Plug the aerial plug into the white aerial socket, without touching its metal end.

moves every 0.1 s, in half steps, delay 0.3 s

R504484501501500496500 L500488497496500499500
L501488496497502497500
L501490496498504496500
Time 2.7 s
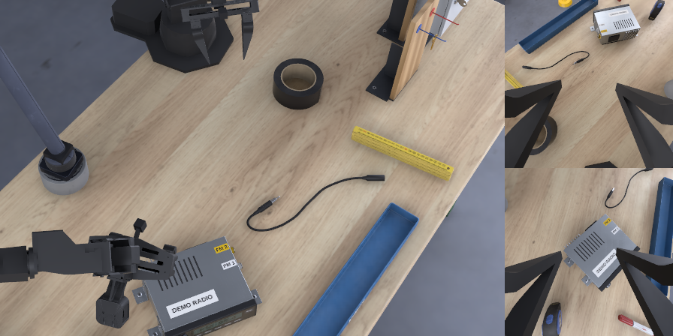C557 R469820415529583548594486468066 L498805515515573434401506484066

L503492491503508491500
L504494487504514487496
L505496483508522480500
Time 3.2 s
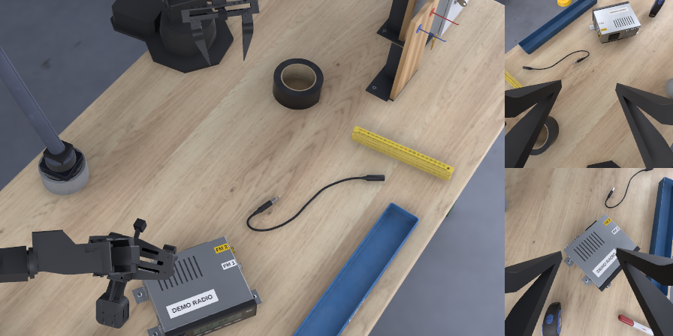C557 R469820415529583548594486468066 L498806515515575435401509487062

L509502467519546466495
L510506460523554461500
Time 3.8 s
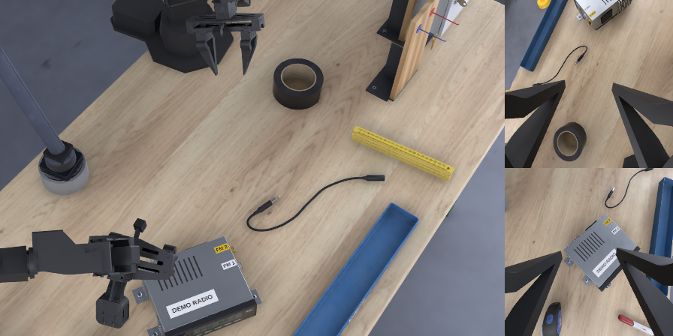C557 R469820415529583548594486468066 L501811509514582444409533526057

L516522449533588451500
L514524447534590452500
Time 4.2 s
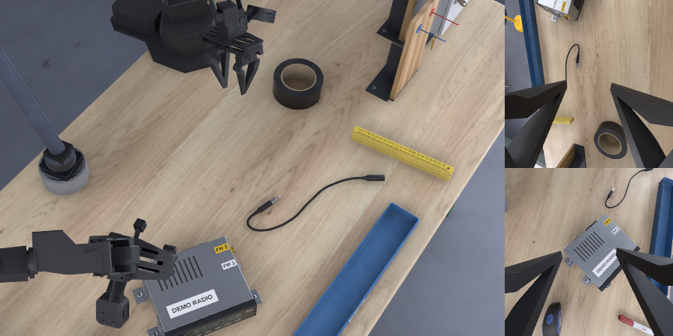C557 R469820415529583548594486468066 L503817502514589456449544574053

L515524446530594460500
L516524449530594462500
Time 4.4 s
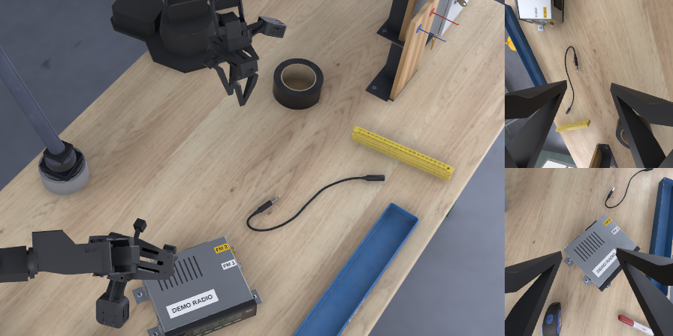C557 R469820415529583548594486468066 L505821498514592462476540588049

L514526447532594464495
L514526447530594465500
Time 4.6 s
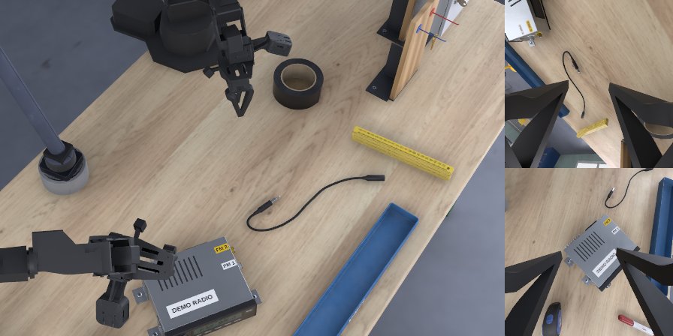C557 R469820415529583548594486468066 L506824495515594468505532595049

L514524447530596468500
L516524449530596471500
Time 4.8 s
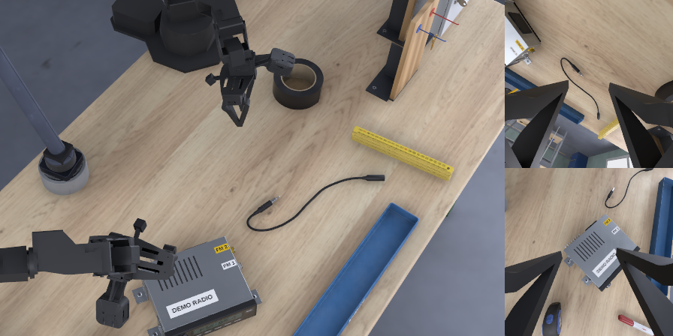C557 R469820415529583548594486468066 L507827492516595473532521592044

L518524449530596474496
L517526450532596475500
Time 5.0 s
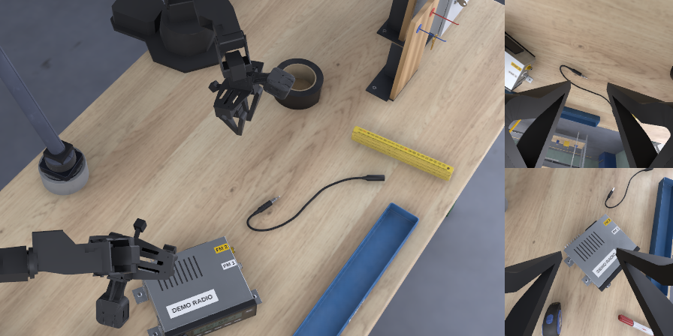C557 R469820415529583548594486468066 L508830489517596477552511585044

L516526449530596477500
L514528450531596479500
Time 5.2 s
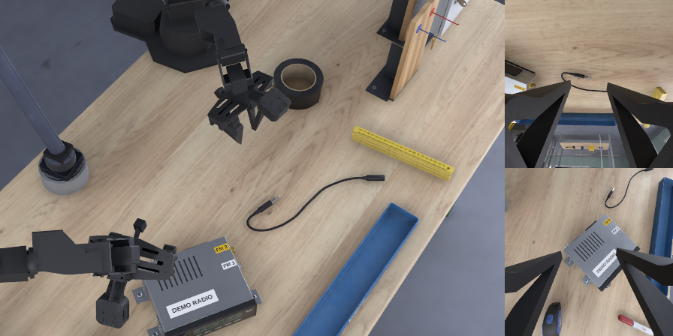C557 R469820415529583548594486468066 L510833486518597482573499568040

L514530450532596481496
L516530451531594482500
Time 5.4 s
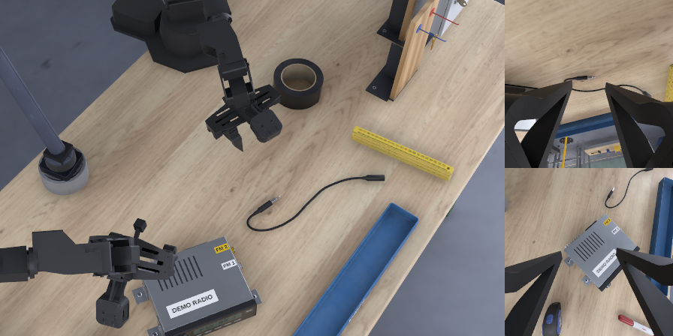C557 R469820415529583548594486468066 L512838482520597488591486539040

L516528454531590485500
L514526459528584488500
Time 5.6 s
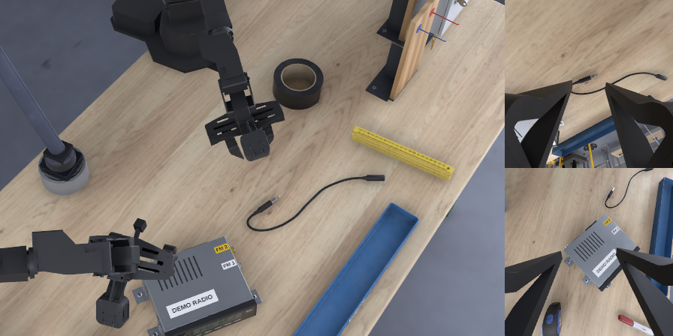C557 R469820415529583548594486468066 L513842479521597492597479511036

L513524463527578489496
L510520466525572491500
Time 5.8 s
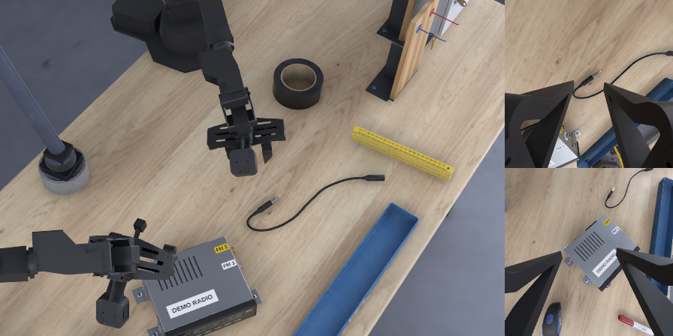C557 R469820415529583548594486468066 L514845477523597495597477490036

L510518469522566491500
L509514470520560494500
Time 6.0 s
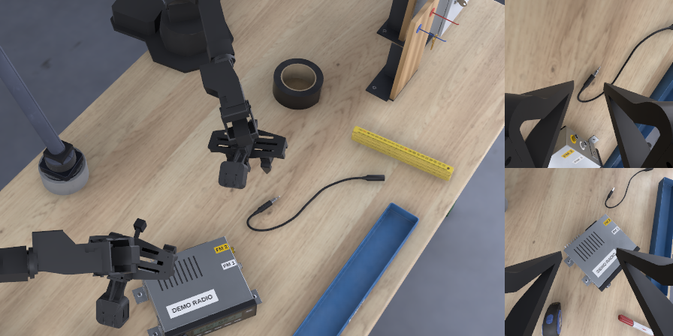C557 R469820415529583548594486468066 L515848475524597499591477466032

L508510471518554495500
L508506474514544497500
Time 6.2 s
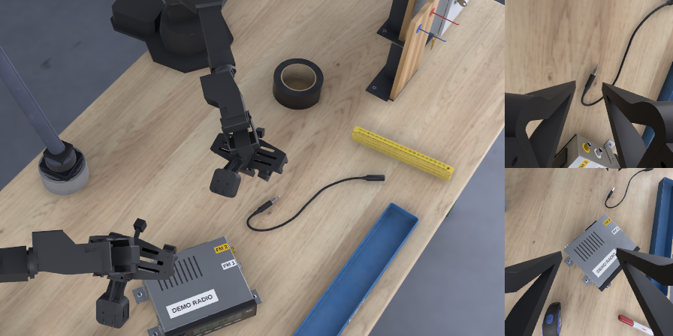C557 R469820415529583548594486468066 L516851473526597502582479447032

L505504477508532497497
L504500479504520498500
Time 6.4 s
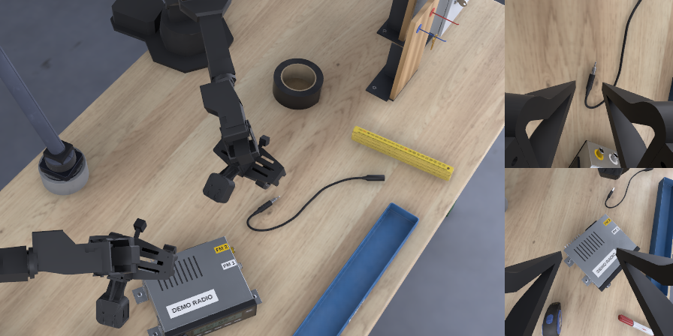C557 R469820415529583548594486468066 L517854471527596505571483431032

L504496482500510497500
L504492482
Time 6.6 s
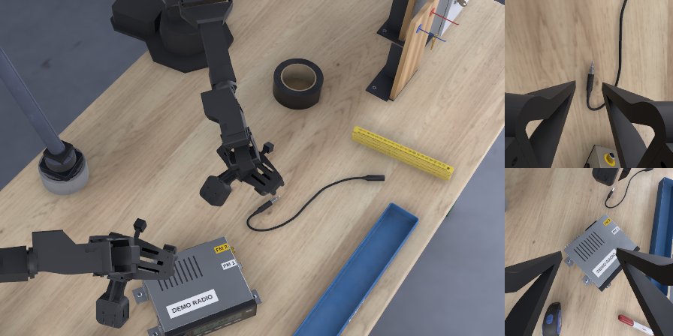C557 R469820415529583548594486468066 L518856471528596506566486426031

L504488484497502497500
hold
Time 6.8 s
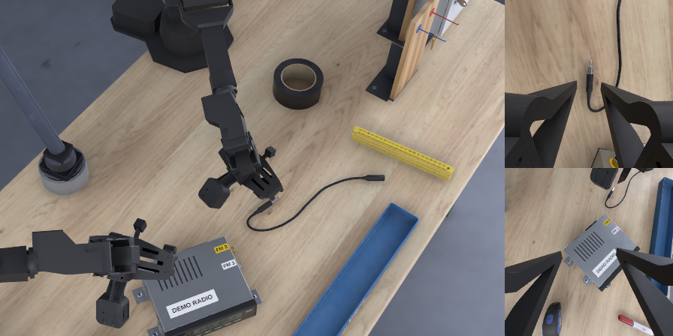C557 R469820415529583548594486468066 L518857470528596507563487423029

hold
hold
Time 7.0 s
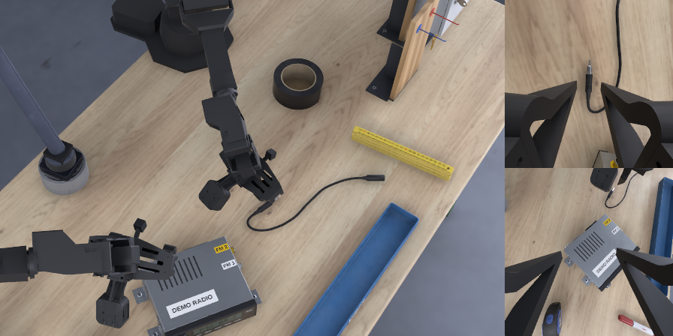C557 R469820415529583548594486468066 L518858470528596507563487423029

L500482489494502497497
L497490489
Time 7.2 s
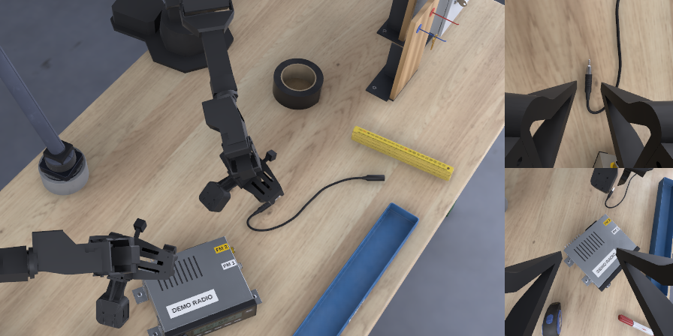C557 R469820415529583548594486468066 L518858470528596508563488423029

L493500490
L487514490493500499500
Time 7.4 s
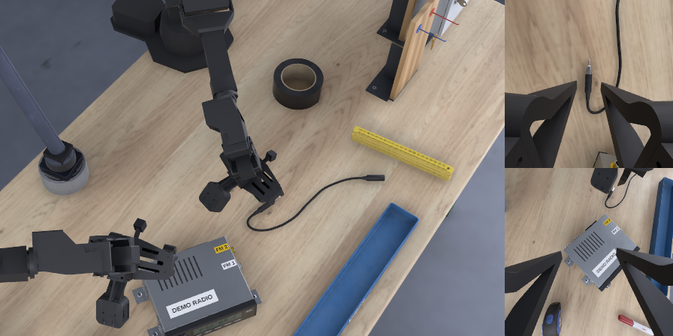C557 R469820415529583548594486468066 L518858470528596508563487423026

L484526491493498499500
L488532489490498499500
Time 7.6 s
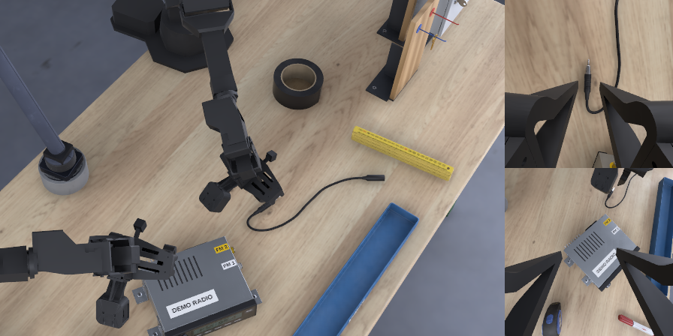C557 R469820415529583548594486468066 L518858469529596507563487423026

L495534490490500499500
L504528493491500497500
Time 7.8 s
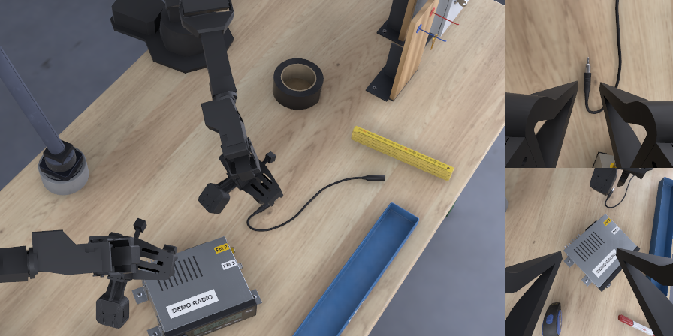C557 R469820415529583548594486468066 L517862469529596505564485424026

L508524497
L510516498496498499500
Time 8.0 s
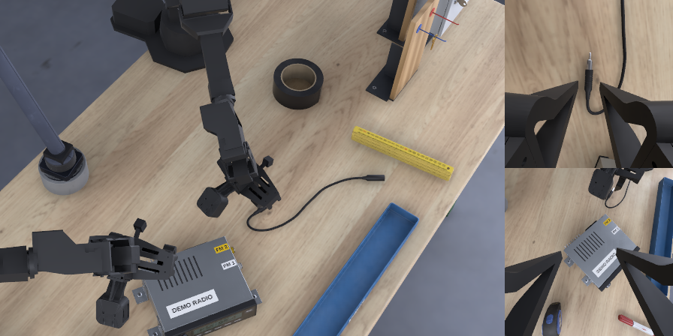C557 R469820415529583548594486468066 L517865468529596503564484425026

L510508498
hold
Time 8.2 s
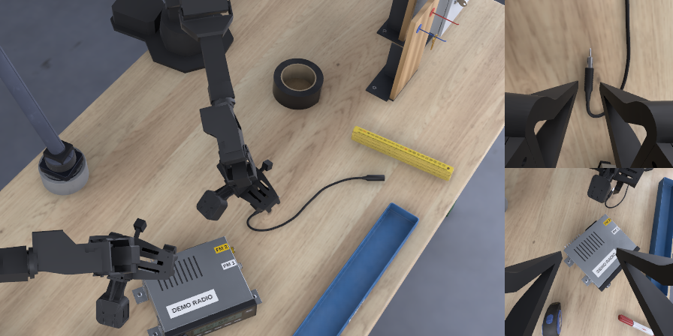C557 R469820415529583548594486468066 L517867468529596502563483425026

L508496500
L508492500
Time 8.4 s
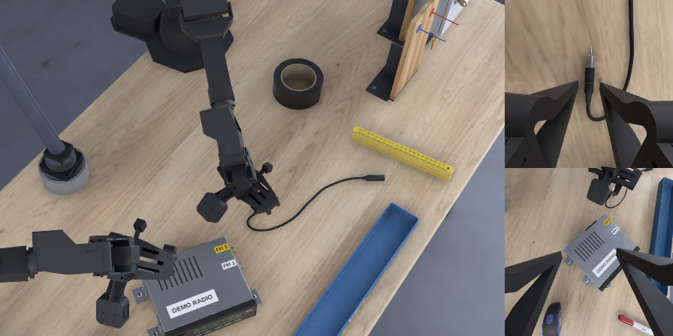C557 R469819415529583548594486468066 L517869468529596502563483425026

hold
L508492500499498499495
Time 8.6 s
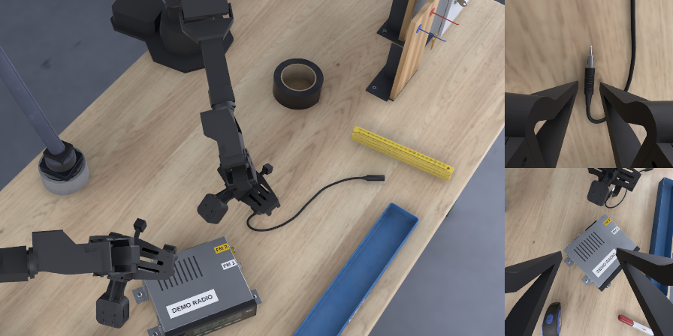C557 R469819415529583548594486468066 L517869468529596502563483425026

L508496500
L510500501499498499495
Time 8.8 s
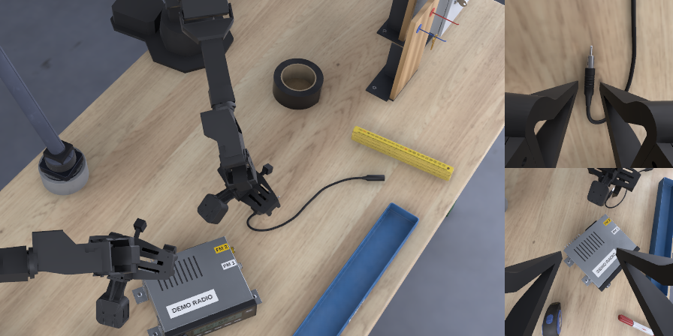C557 R469819415529583548594486468066 L517869468529596502563483425026

hold
hold
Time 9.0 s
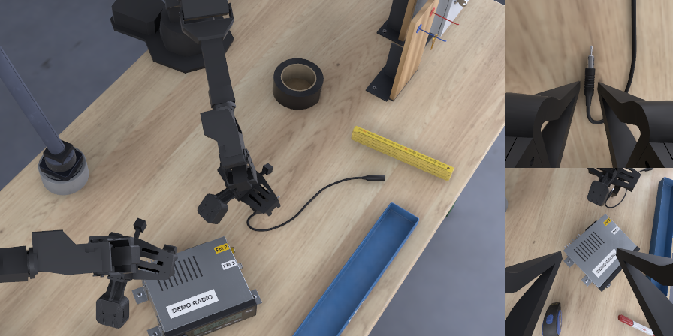C557 R469819415529583548594486468066 L517870468529596503563483425017

L510494501497498500484
hold
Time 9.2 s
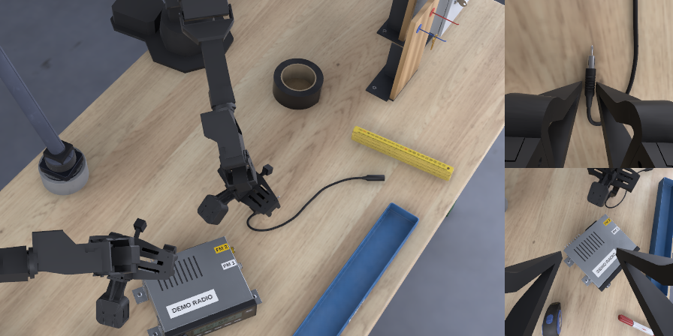C557 R469819415529583548594486468066 L517870468529596503563483425017

hold
hold
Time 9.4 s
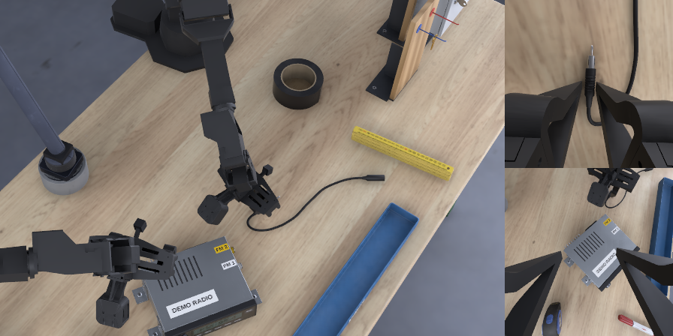C557 R469819415529583548594486468066 L517870468529596503563483425011

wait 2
L508482497496498499500
L507472493493498499500
L505464491491500497500
L504458490489498497500
L504452490487494499500
L505448489483488500500
L505440483477476503500
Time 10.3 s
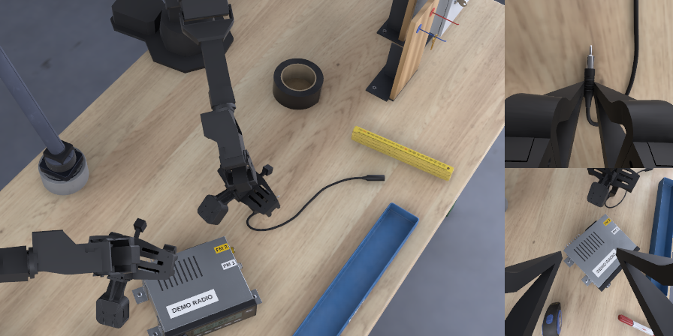C557 R469819415529583548594486468066 L517870468529596502564483425011

L506436479472464504500
L509434476469454507500
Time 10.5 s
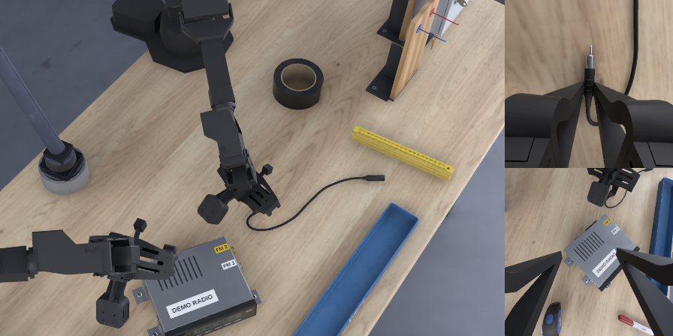C557 R469819415529583548594486468066 L517869468528596501566481427011

L512434470465448508500
L513432466462442511500
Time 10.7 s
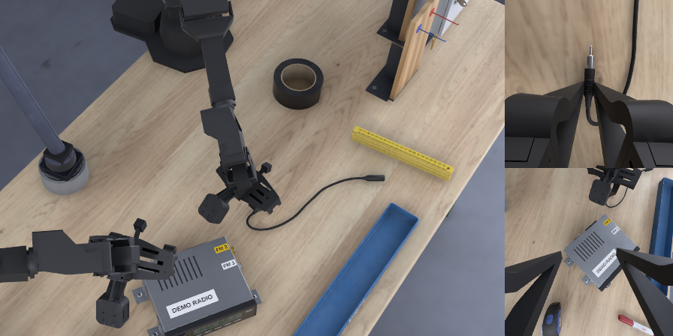C557 R469819415529583548594486468066 L517868467527596500573479435011

L516434463461436512500
L516446463464432515500
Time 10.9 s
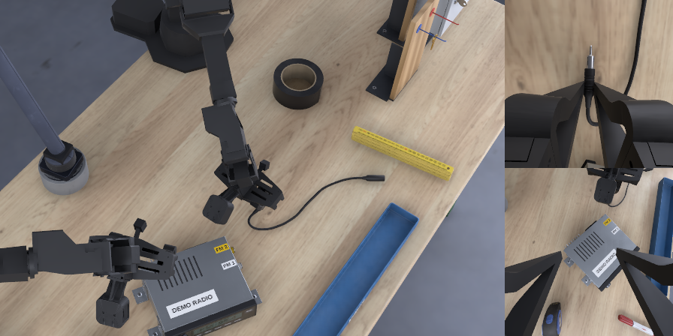C557 R469819415529583548594486468066 L517866466524597497582478448011

L517460464467430518500
L517464461468430519500
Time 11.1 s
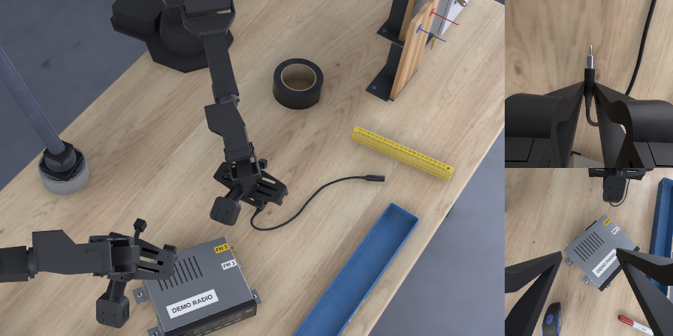C557 R469819415529583548594486468066 L517865465522597495589478461011

L519468463468430519500
L519472460471430519500
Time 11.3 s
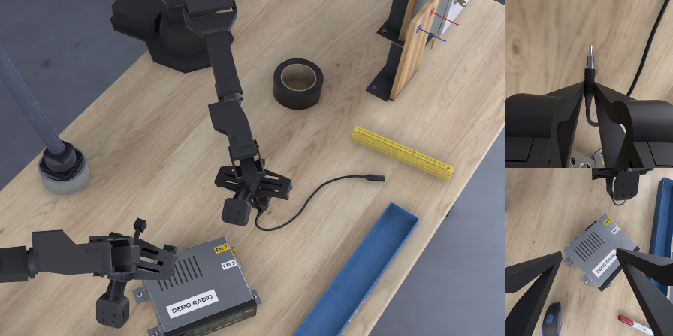C557 R469819415529583548594486468066 L517863463518598490597481485011

L517470458472430521500
L519470457474430522500
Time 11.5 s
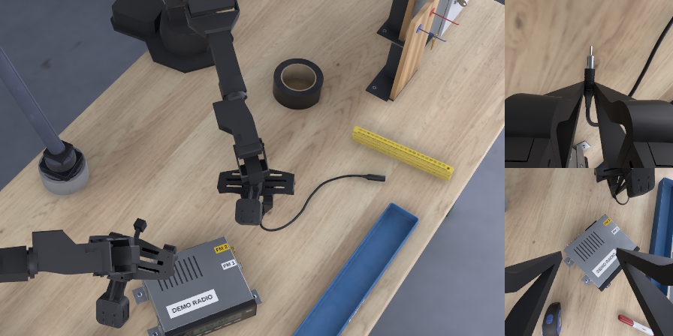C557 R469819415529583548594486468066 L518863461514598487599486506011

L520470458474430522500
L521470460475430523500
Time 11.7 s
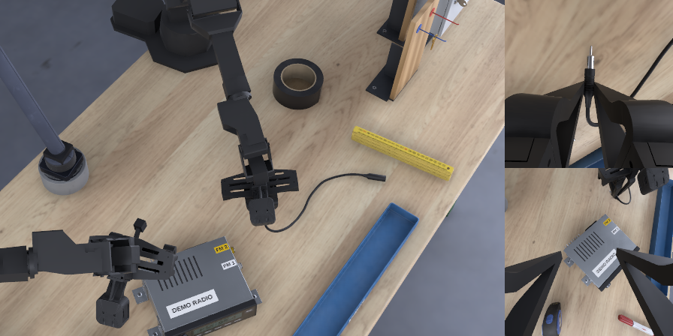C557 R469819415529583548594486468066 L519862458512598484596493526011

L520472458475432523500
L520472458475432526500
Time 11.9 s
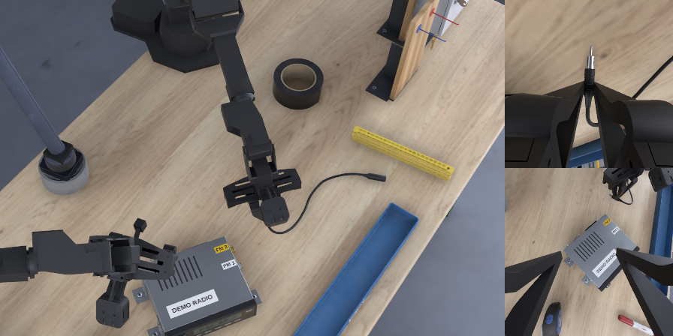C557 R469819415529583548594486468066 L519862456509598480590501544011

L519472457477432528500
L517472458477432528500
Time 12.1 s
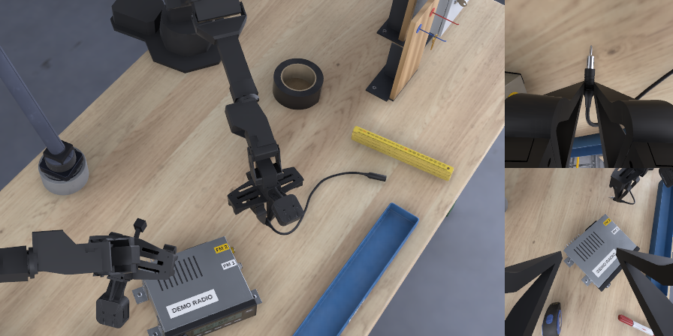C557 R469819415529583548594486468066 L520861453506597477579509560011

L517472458478434529500
L516472457481434529500
